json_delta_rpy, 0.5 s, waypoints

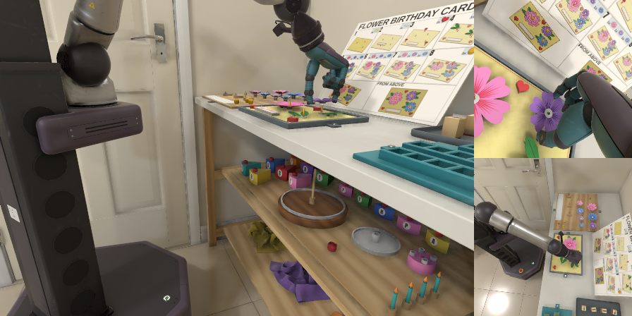R 364 -516 829, 1 -1 -100, 78 -62 1, 39, tips 15 9 125, 15 82 126, 6 44 69, -10 41 61, -22 40 56. Base. Camera -352 -697 901, 81 50 -31, 52 -85 0

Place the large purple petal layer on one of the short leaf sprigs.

{"arm": {"position": {"x": 2.0, "y": 1.4, "z": -1.7}, "grip": 0.26, "thumb": {"thumb_x": 0.2, "thumb_y": 3.6, "thumb_z": 0.0}, "index": {"index_x": 0.2, "index_y": -3.3, "index_z": 0.0}, "middle": {"middle_x": 0.0, "middle_y": 0.0, "middle_z": -0.1}, "ring": {"ring_x": -0.1, "ring_y": -0.1, "ring_z": 0.2}, "little": {"little_x": 0.4, "little_y": 0.0, "little_z": 0.7}}, "base": {"forward": -0.2, "left": 0.2, "turn_left": 0.0}}
